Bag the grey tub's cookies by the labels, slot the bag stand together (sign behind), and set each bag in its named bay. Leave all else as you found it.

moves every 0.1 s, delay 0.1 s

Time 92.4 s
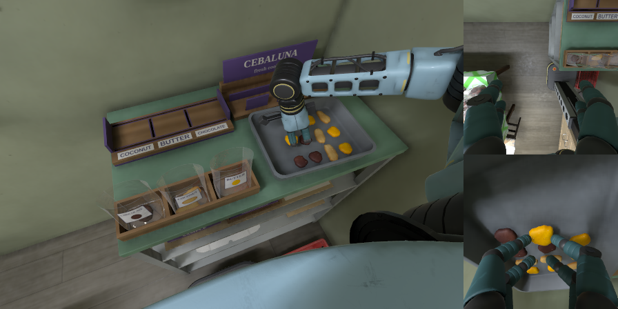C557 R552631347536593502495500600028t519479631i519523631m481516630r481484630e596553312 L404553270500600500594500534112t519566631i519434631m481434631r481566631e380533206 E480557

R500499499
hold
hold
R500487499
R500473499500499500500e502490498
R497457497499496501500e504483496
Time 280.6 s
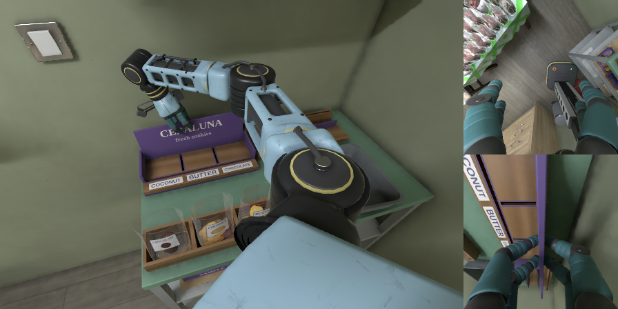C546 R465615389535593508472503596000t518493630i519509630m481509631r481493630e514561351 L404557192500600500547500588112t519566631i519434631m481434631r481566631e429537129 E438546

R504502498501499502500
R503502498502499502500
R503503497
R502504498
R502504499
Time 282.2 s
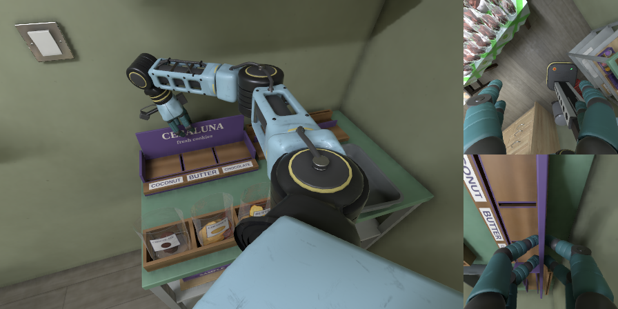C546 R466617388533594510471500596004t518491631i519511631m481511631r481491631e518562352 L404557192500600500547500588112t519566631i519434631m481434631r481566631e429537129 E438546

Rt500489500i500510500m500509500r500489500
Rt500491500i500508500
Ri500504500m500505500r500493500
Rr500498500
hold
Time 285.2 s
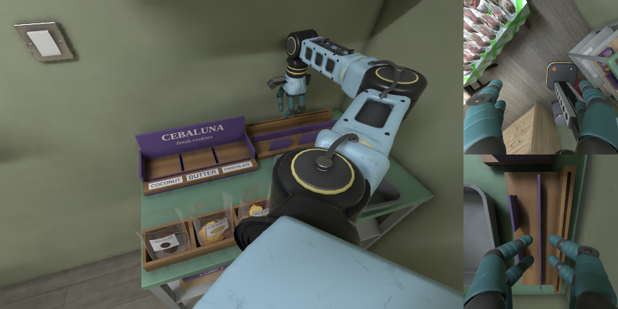C546 R555613410502600501472500596022t518481631i519519630m481519631r481481631e572556335 L403556192500600500547500588112t519566631i519434631m481434631r481566631e428537129 E438546

R525521505
R512517502
hold
hold
hold
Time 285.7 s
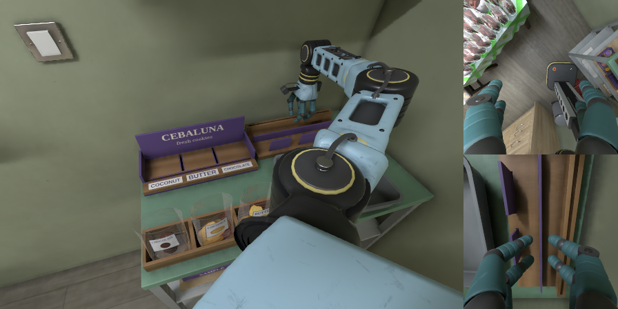C546 R564620412500600500472500596022t518481631i519519630m481519631r481481631e570557336 L403556192500600500547500588112t519566631i519434631m481434631r481566631e428537129 E438546

hold
hold
hold
R499499499
R498499499
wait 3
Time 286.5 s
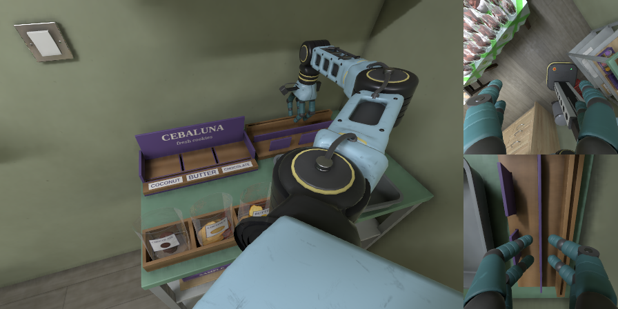C546 R563620412500600500472500596022t518481631i519519630m481519631r481481631e570557336 L403556192500600500547500588112t519566631i519434631m481434631r481566631e428537129 E438546

hold
R501509498
R501520498
R501531499
R501534499501500501500
R501532499
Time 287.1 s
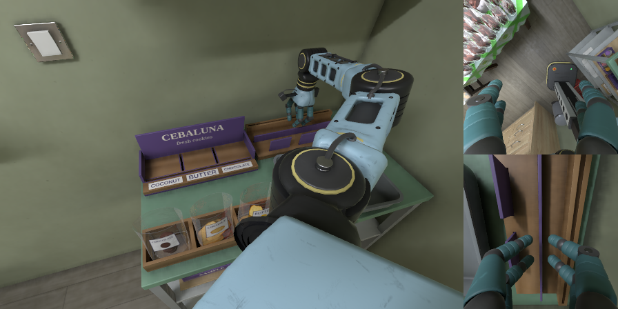C546 R564628412500600500472500596022t518481631i519519630m481519631r481481631e569558337 L403556192500600500547500588112t519566631i519434631m481434631r481566631e428537129 E438546

R501525499
R501516499
R501507499500500500500
hold
Rt500504500i500496500m500495500r500504500
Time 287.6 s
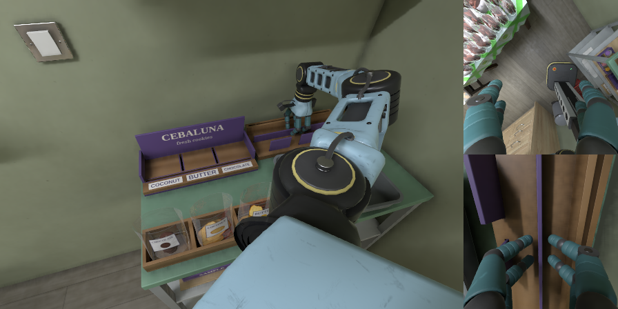C546 R564636412500600500472500596022t518481631i519519630m481519631r481481631e568559338 L403556192500600500547500588112t519566631i519434631m481434631r481566631e428537129 E438546

hold
Rm500495500r500504500
Rt500504500i500497500m500495500r500504500
Ri500497500m500495500r500504500
Rt500504500i500497500m500495500r500504500
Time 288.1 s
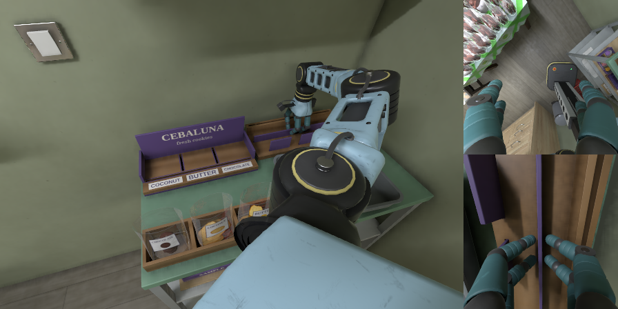C546 R564636412500600500472500596012t518486631i519515630m481513631r481486631e568559338 L403556192500600500547500588112t519566631i519434631m481434631r481566631e428537129 E438546

R500499498t500504501i500497501m500495500r500504501
Rt500504501i500497501m500495500r500504501
Rt500505500i500496500m500499500r500505500
Rt500500499i500495500r500500499
Ri500495500
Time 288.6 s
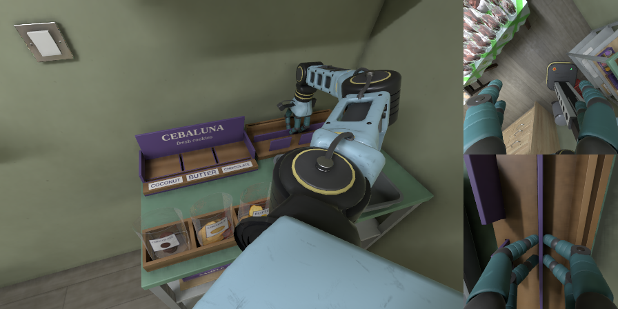C546 R564635412500600500472500596004t518491632i519511631m481510632r481490632e568559338 L403556192500600500547500588112t519566631i519434631m481434631r481566631e428537129 E438546

Rt500511495i500486493m500483492r500516492
Rt500522489i500474484m500470482r500531482
Rt500528483i500465473m500463472r500539471
Rt500526485m500463472r500537473
hold
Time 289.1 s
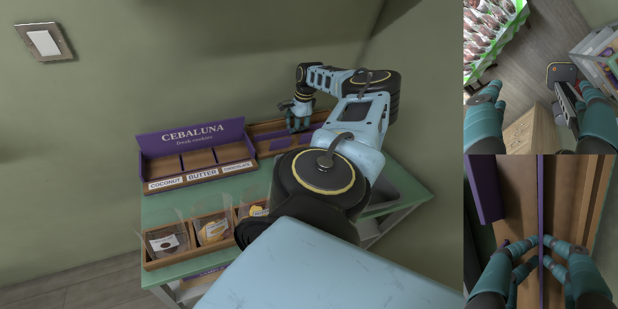C546 R564636412500600500472500596000t518493630i519508631m481508631r481493630e568559338 L403556192500600500547500588112t519566631i519434631m481434631r481566631e428537129 E438546

Ri500465473
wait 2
R500486499
R500473499e507500493
R498457498
R493450495
R477457487
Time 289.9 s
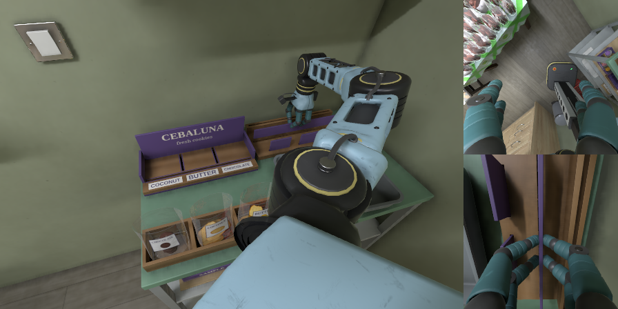C546 R563625412499600501472499596000t518493630i519508631m481508631r481493630e571558336 L403556192500600500547500588112t519566631i519434631m481434631r481566631e428537129 E438546

R458470478501500499500
R444484472
R437492469501500499500
R435497468501500499500
R435499467
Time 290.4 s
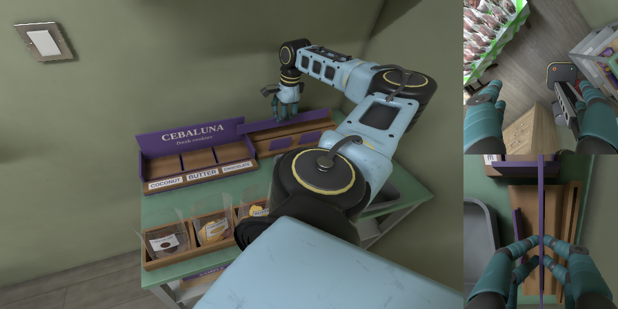C546 R542617402502600502472498596000t518493630i519508631m481508631r481493630e575556332 L403556192500600500547500588112t519566631i519434631m481434631r481566631e428537129 E438546

R435499467501500500500
R435499467501500500500e492503509
R434498467
R434498467501499500500
R434498467t500524485i500464472m500462471r500536474
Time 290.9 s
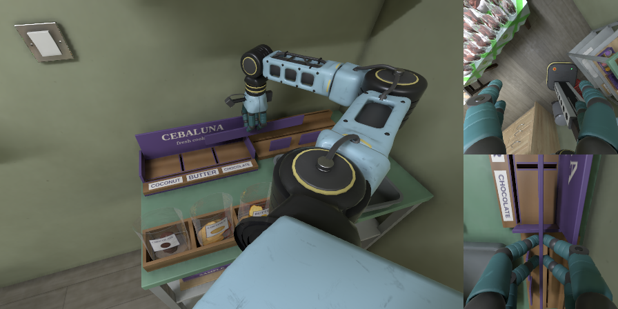C546 R515617390503600504472496596000t518493630i519508631m481508631r481493630e571557336 L403557192500600500547500588112t519566631i519434631m481434631r481566631e428537129 E438546

R435499467501500500500
R436499467501500500500
R437499468501500500500
R440498470501500500500
R444498472501500500500
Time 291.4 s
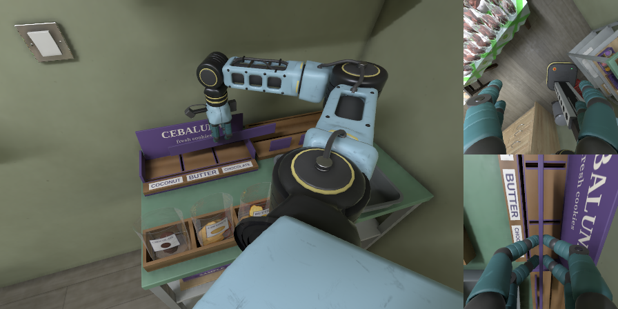C546 R489617377504600506472495596000t518493630i519508631m481508631r481493631e558557345 L404557192500600500547500588112t519566631i519434631m481434631r481566631e428537129 E438546

R453498476
R462498480
R476499487
hold
R497499497500500500500
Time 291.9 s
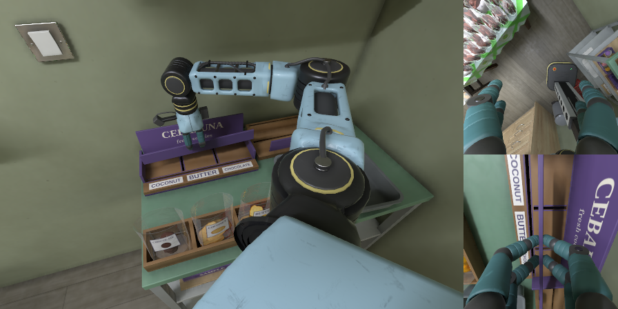C546 R474616370504600507472494596000t518493630i519508631m481508631r481493631e547558349 L404557192500600500547500588112t519566631i519434631m481434631r481566631e429537129 E438546

R501499499
hold
hold
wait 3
R502500500
Rt500524486i500464471
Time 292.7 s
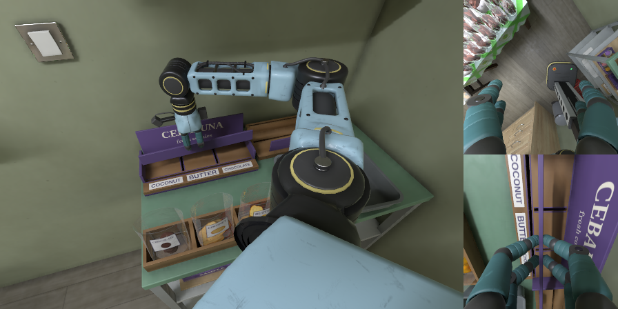C546 R474616370504600507472495596000t518493630i519508631m481508631r481493631e547558349 L404557192500600500547500588112t519566631i519434631m481434631r481566631e429537129 E438546

hold
hold
hold
R503501490503499501500
R505505483505499501500
R505512482505499501500
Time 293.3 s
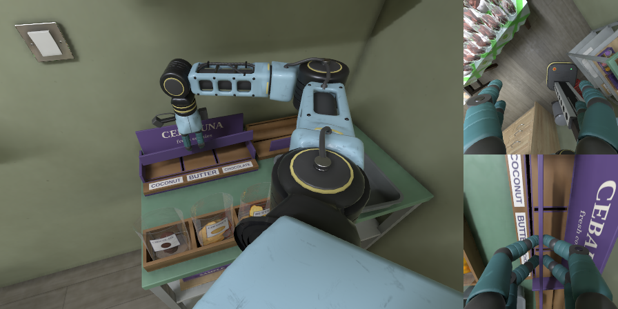C546 R475617369504600508471493596000t518493630i519508631m481508631r481493631e547558349 L404557192500600500547500588112t519566631i519434631m481434631r481566631e429537129 E438546

R503517488
R500521494
R498523497501500501500
R499522499
R502519499
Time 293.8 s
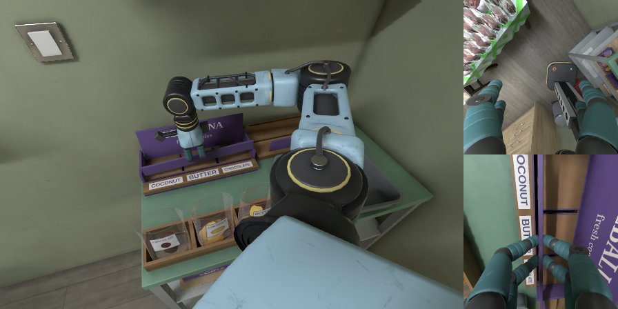C546 R475625365503599512471489595000t518493630i519508631m481508631r481493631e549559349 L404557192500600500547500588112t519566631i519434631m481434631r481566631e429537129 E438546

R503512499
hold
hold
hold
hold
R502501500
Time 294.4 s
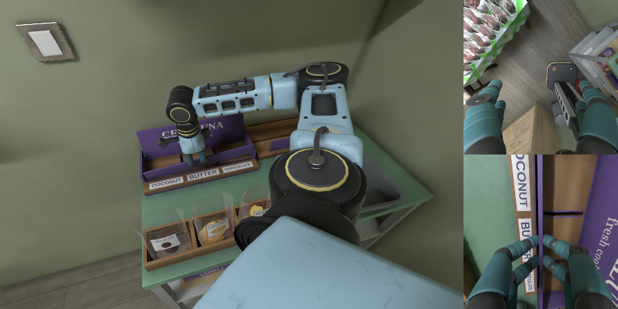C546 R475629365502599513471488595000t518493630i519508631m481508631r481493631e549560349 L404557192500600500547500588112t519566631i519434631m481434631r481566631e429537129 E438546

R502503500
R502505500
R503504499499499500500i500464470r500535475
R503502498
R503501497
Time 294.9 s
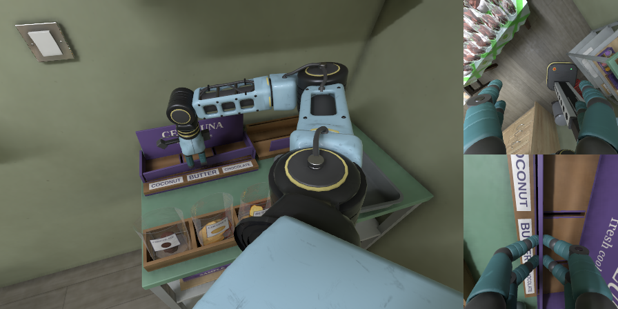C546 R475630365502599512470489595000t518493630i519508631m481508631r481492631e549560349 L404557192500600500547500588112t519566631i519434631m481434631r481566631e429537129 E438546

R503501497500499500500
R501503498499500500500
R500504499497500501500
R499506500495501501500
R499507501495501502500
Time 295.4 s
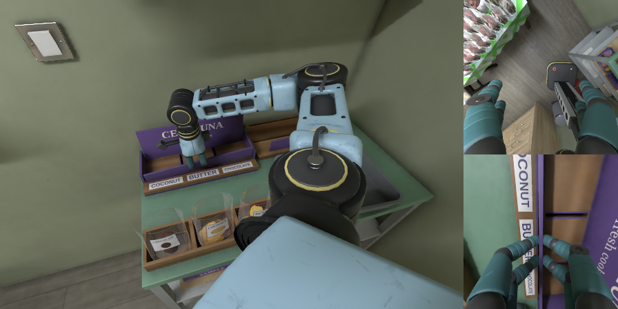C546 R475631365502599510470491595000t518493630i519508630m481508631r481492631e548560349 L404557192500600500547500588112t519566631i519434631m481434631r481566631e429537129 E438546

R500507501495501502500
R501507501495500502500
R501506501496500502500
R502505500496501502500
R502504501497501501500
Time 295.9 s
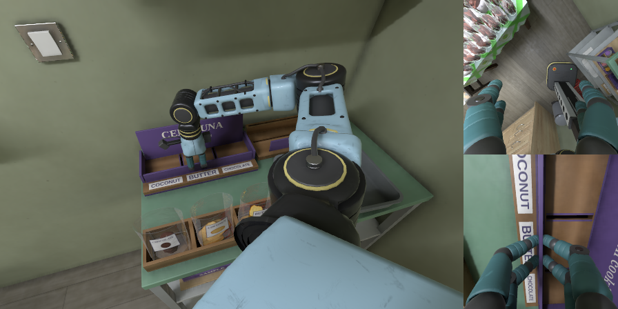C546 R475634365500600504471496596000t518493630i519508630m481508631r481492631e548560349 L404557192500600500547500588112t519566631i519434631m481434631r481566631e428537129 E438546

R502504501497500500500
R502505501
R502505501
R502506500
R502506500
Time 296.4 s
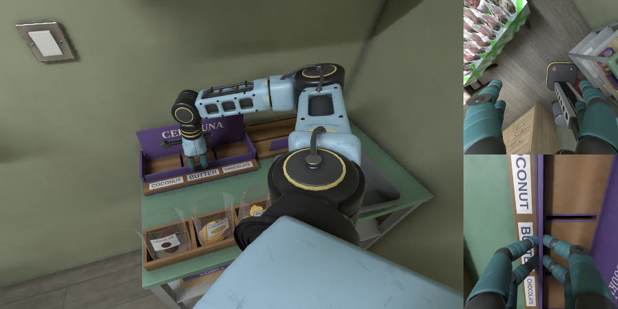C546 R475635365500600501471499596000t518493630i519508630m481508631r481492631e548561349 L404557192500600500547500588112t519566631i519434631m481434631r481566631e429537130 E438546

hold
hold
hold
R502502500
R502500500t500518491i500470479m500470480r500528483
R502499500t500506498i500489495m500489495r500510496
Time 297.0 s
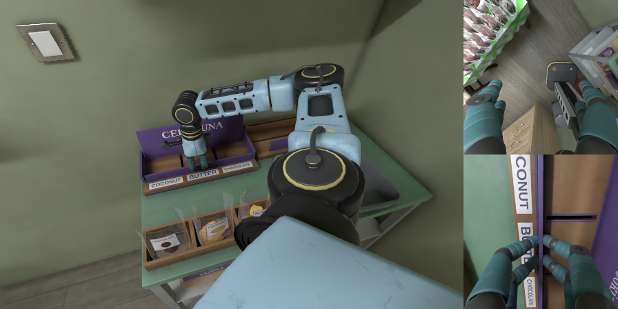C546 R475636366500600501471499596000t518493630i519508630m481508631r481492631e548561350 L404557192500600500547500588112t519566631i519434631m481434631r481566631e428537130 E438546

Rt500499500i500501500m500501500r500499500
Rt500497500i500503500m500503500r500497500
Rt500495500i500504500m500505500r500495500
Rt500490500i500510500m500510500r500490500
Ri500508500
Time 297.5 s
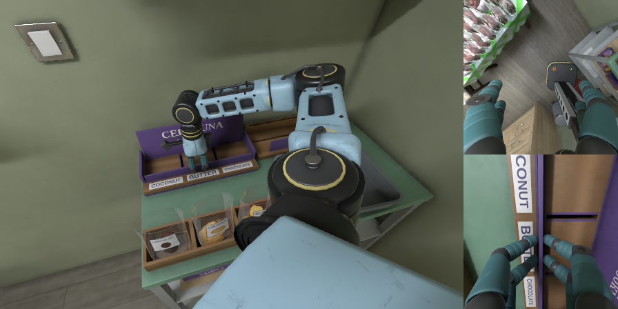C546 R475635365500600501471499596011t518486631i519514631m481514631r481486631e548560349 L404557192500600500547500588112t519566631i519434631m481434631r481566631e428537129 E438546

Rt500495500m500506500r500494500
Ri500502500m500502500r500498500
hold
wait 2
R501488500
R501476499
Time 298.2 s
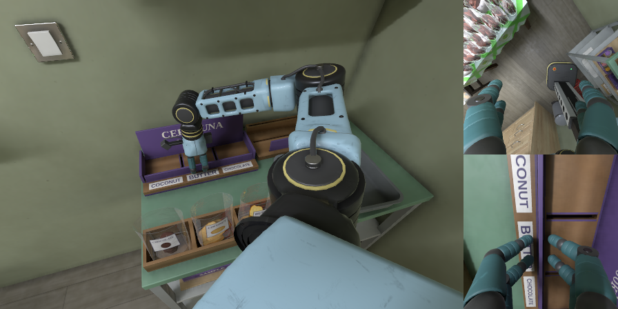C546 R475635365500600501471499596022t518481631i519519631m481519631r481481631e548560349 L404557192500600500547500588112t519566631i519434631m481434631r481566631e429537129 E438546

R501461499
R503454500
R513457504
R527466509
R543479514
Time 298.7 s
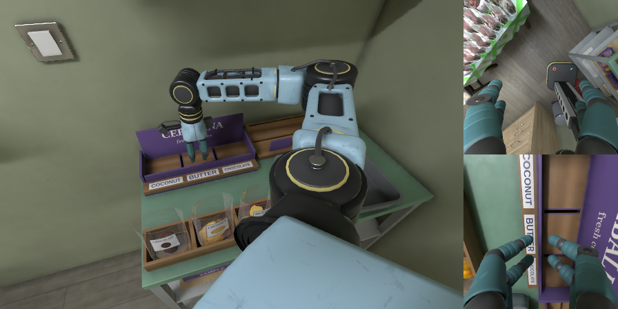C546 R479619367499600501471499596022t518481631i519519631m481519631r481481631e553558347 L404557192500600500547500588112t519566631i519434631m481434631r481566631e429537129 E438546

R554489518e539498480 Le500500500
R561495520
R563497521
R564498521
R564497521
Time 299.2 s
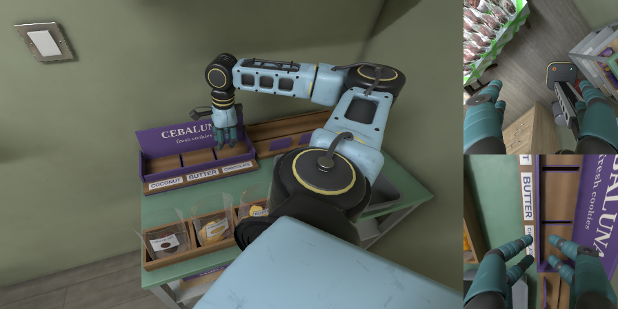C546 R499616374499600501471499596022t518481631i519519631m481519631r481481631e566557339 L404556192500600500547500588112t519566631i519434631m481434631r481566631e428537129 E438546

R565497521
R565497521
R565497521e521500477
R564497522e516501481
R564497522e514501482
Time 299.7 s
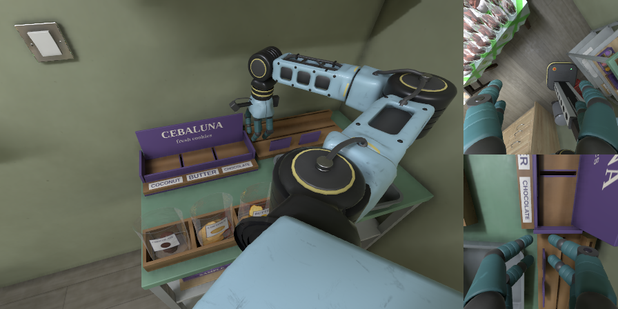C546 R526615383499600500471499596022t518481631i519519631m481519631r481481631e578555328 L403557192500600500547500588112t519566631i519434631m481434631r481566631e428537129 E438546

R564498521e512500484
R564497521e508500489
R564497521
R564497521
R562498521
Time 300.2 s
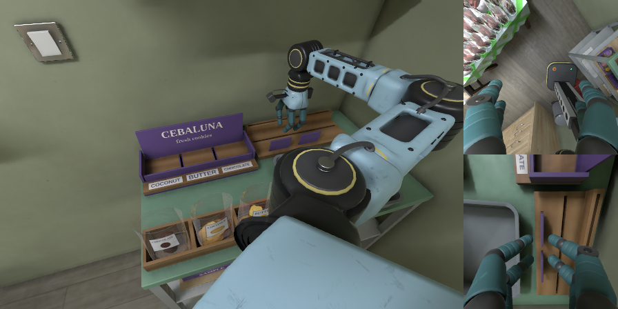C546 R552614392499600500471499596022t518481631i519519631m481519631r481481631e583556322 L403556192500600500547500588112t519566631i519434631m481434631r481566631e428537129 E438546

R558500520
R552504517
R538512513
R524518508
R511516504
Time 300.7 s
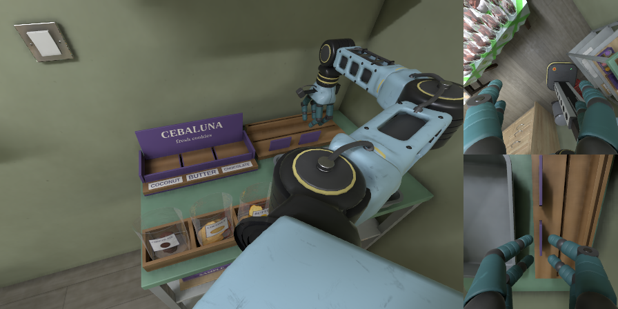C546 R573616399499600500471499596022t518481631i519519631m481519631r481481631e582556323 L403556192500600500547500588112t519566631i519434631m481434631r481566631e428537129 E438546

hold
hold
hold
hold
hold
hold
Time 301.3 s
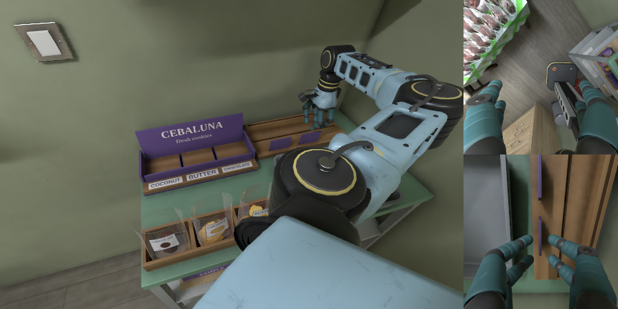C546 R575619400500600501471499596022t518481631i519519631m481519631r481481631e582557324 L403556192500600500547500588112t519566631i519434631m481434631r481566631e428537129 E438546

R499499499
hold
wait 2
R500508499
R500517498
R500525498
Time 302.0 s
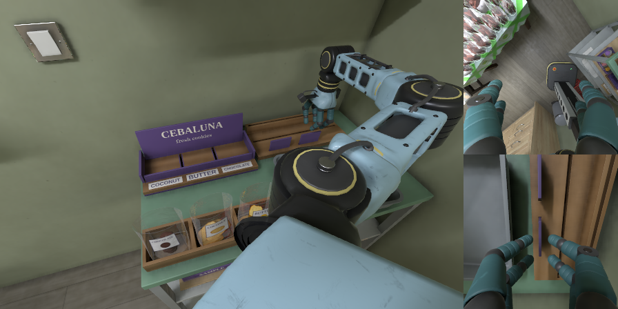C546 R575621400500600501471499596022t518481631i519519631m481519631r481481631e582557324 L403556192500600500547500588112t519566631i519434631m481434631r481566631e428537129 E438546

R500528498
R500526499
R500521499
R500513499
hold
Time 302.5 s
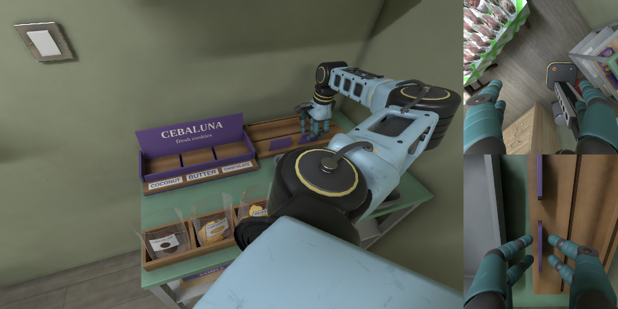C546 R575631400500600501471499596022t518481631i519519631m481519631r481481631e581559325 L403556192500600500547500588112t519566631i519434631m481434631r481566631e428537129 E438546

hold
Rt500505500i500495500m500494500r500506500
hold
Rt500505500m500494500r500506500
Rt500505500i500495500m500494500r500506500
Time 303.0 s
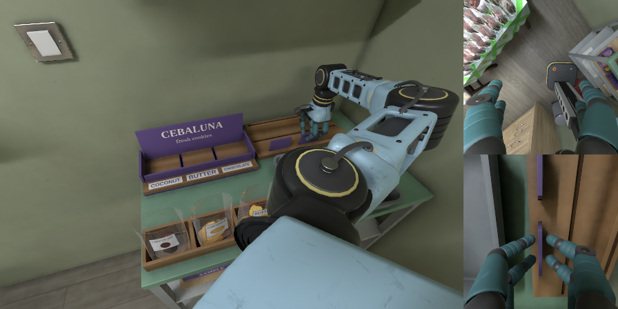C546 R575632400500600501471499596014t518485631i519515631m481515632r481485631e581559325 L403556192500600500547500588112t519566631i519434631m481434631r481566631e428537129 E438546

Rt500505500i500495500m500494500r500506500
Rt500505500m500494500r500506500
Rt500505500i500495500m500494499r500506499
Rt501500500i500495500m500499499r500501499
Rt500509496i500486494m500484492r500516493
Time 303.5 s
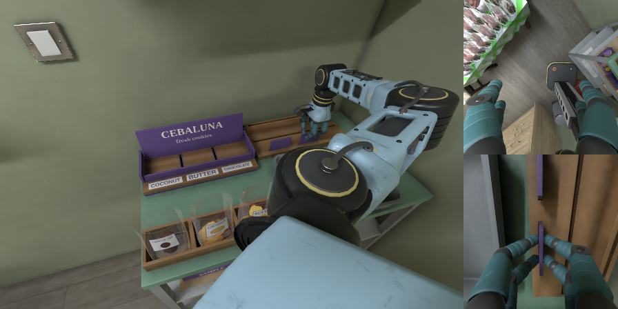C546 R575632400500600501471499596003t518491631i519511631m481510632r481491632e581559325 L403556192500600500547500588112t519566631i519434631m481434631r481566631e428537129 E438546

Rt500518489i500473483m500470481r500529482
Rt500526483i500465473m500462471r500538471
Rt500524485
Rm500463472r500536472
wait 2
R500486499
R500473499
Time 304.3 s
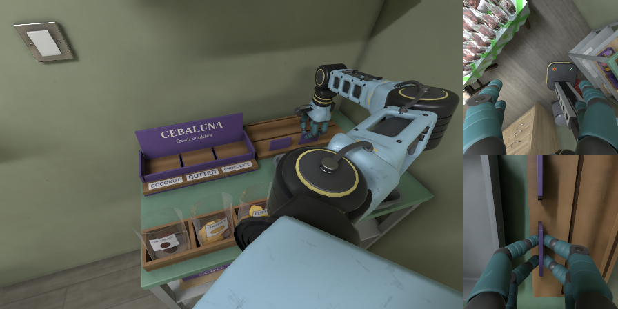C546 R575632400500600501471499596000t518493630i519508630m481508631r481493631e581559325 L403556192500600500547500588112t519566631i519434631m481434631r481566631e428537129 E438546

R500456499e504493496
R497447498500499499500e502492496
R486450495500493499500
R473461492501486498500
R462477490501480498500
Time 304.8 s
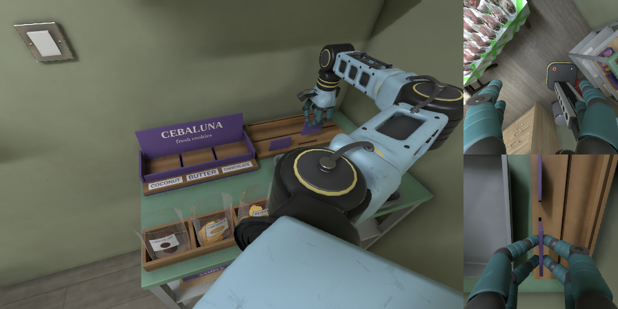C546 R572615399500600501468499595000t518493630i519508630m481508631r481493631e583556323 L403556192500600500547500588112t519566631i519434631m481434631r481566631e428537129 E438546

R457489489502477498500
R455496489502476499500
R455499489502475499500
R454500489502475499500
R454500489502475499500
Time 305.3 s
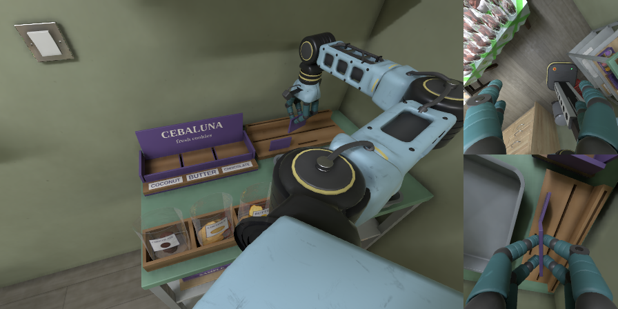C546 R557611396502600504442498581000t518493630i519508630m481508631r481493631e583555322 L403556192500600500547500588112t519566631i519434631m481434631r481566631e428537129 E438546

R454500489502475499500
R455500489502476499500
R455500489502476499500
R455500488502476499500
R455499488502475499500e490504513
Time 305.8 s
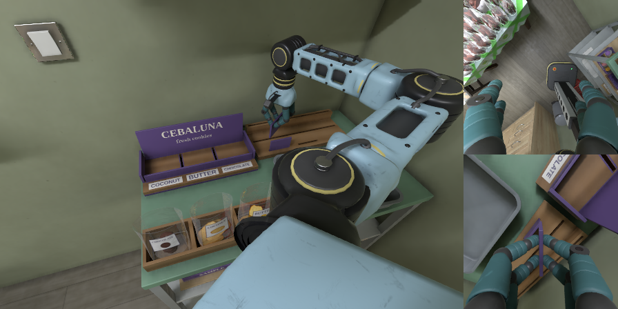C546 R538611392503600508417498556000t518493630i519508630m481508631r481493631e581554325 L403556192500600500547500588112t519566631i519434631m481434631r481566631e428537129 E438546

R455499488503475499500
R455499489503475499500
R455500489503476499500
R455500489502476498500
R455500489502476498500
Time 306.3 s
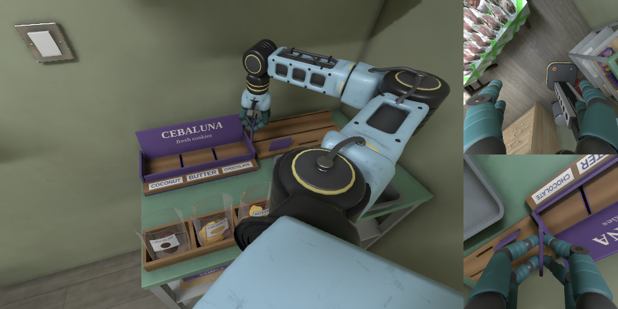C546 R519611388501599513403498524000t518493630i519508630m481508631r481493631e576555331 L403557192500600500547500588112t519566631i519434631m481434631r481566631e428537129 E438546

R455499489502475498500
R456500489502475499500
R456501489502475499500
R458505489502477499500
R467514491502482499500
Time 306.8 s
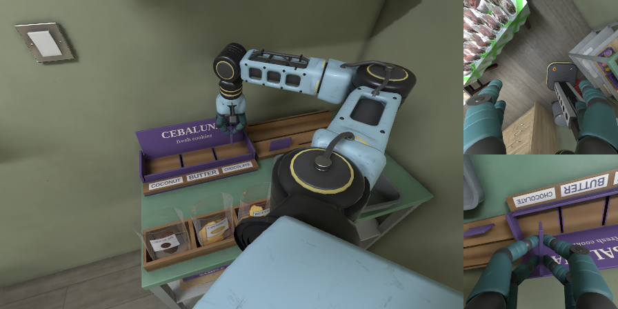C546 R499612383499599516401501485000t518493630i519508630m481508631r481493631e566556340 L404557192500600500547500588112t519566631i519434631m481434631r481566631e428537129 E438546

R479521494502488500500
R491518497
R497510498
hold
hold
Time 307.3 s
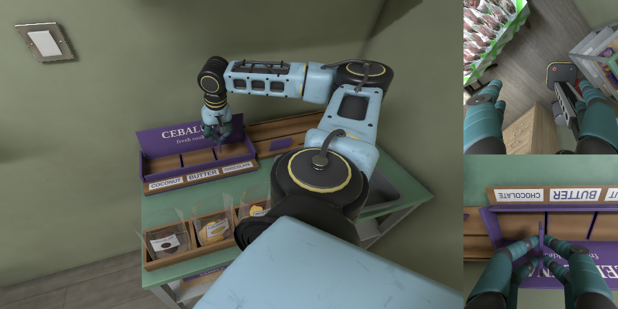C546 R491618382497598517404502472000t518493630i519508630m481508631r481493631e563556342 L404557192500600500547500588112t519566631i519434631m481434631r481566631e428537129 E438546

hold
Ri500465473
hold
R502499499
hold
hold
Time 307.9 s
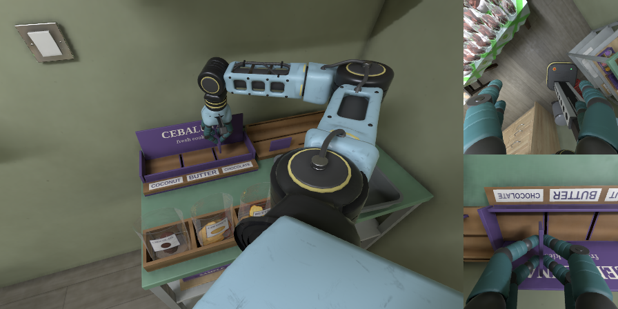C546 R491618382497598517404502472000t518493630i519508630m481508631r481493631e563556342 L404557192500600500547500588112t519566631i519434631m481434631r481566631e428537129 E438546

hold
R495503498500501498500
R491508497501501496500
R490515496501501495500
R494519497
R498519498
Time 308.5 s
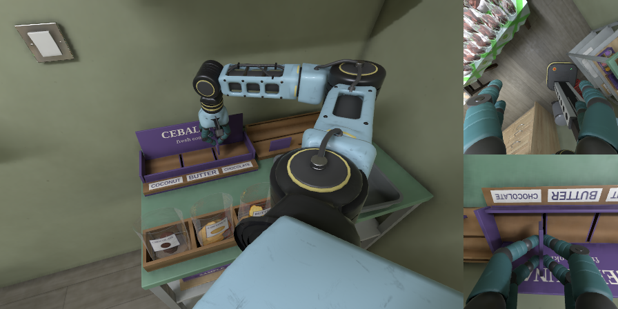C546 R489621381501598518404506473000t518493630i519508630m481508631r481493631e559557344 L404557192500600500547500588112t519566631i519434631m481434631r481566631e428537129 E438546

R501517499
R501512499
R501508499
R500504499
hold
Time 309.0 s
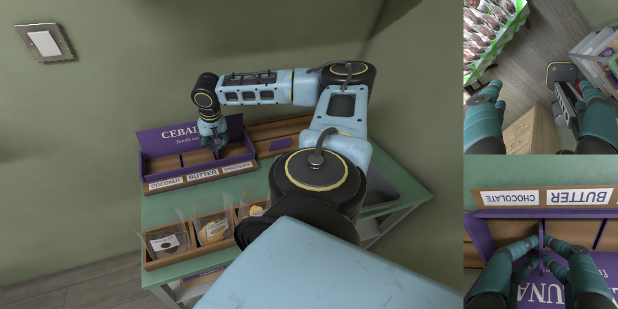C546 R489627381502598518404507473000t518493630i519508630m481508631r481493631e558557345 L404557192500600500547500588112t519566631i519434631m481434631r481566631e428537129 E438546

hold
hold
Rt500522487
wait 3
R499500499
R498500499
R496501498
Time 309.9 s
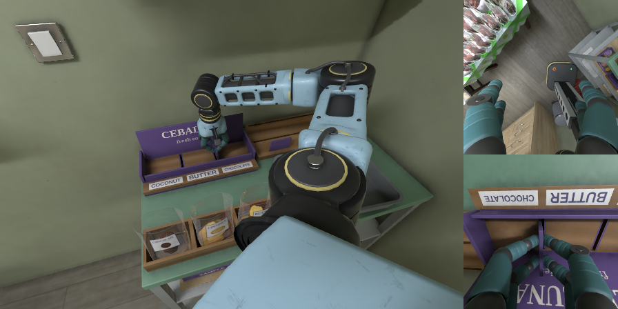C546 R488627381502598518404507473000t518493630i519508630m481508631r481493631e558557345 L404557192500600500547500588112t519566631i519434631m481434631r481566631e428537129 E438546

R495500498
R496500498
R498500498
hold
hold
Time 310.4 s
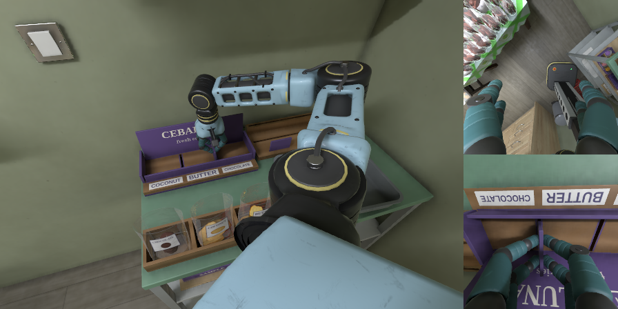C546 R487627380502598518404507473000t518493630i519508630m481508631r481493631e557558346 L404557192500600500547500588112t519566631i519434631m481434631r481566631e428537129 E438546

R501501499
hold
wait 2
R500500499500500501500
R501501498i501465472m501463473r501536473
R501502498500500502500
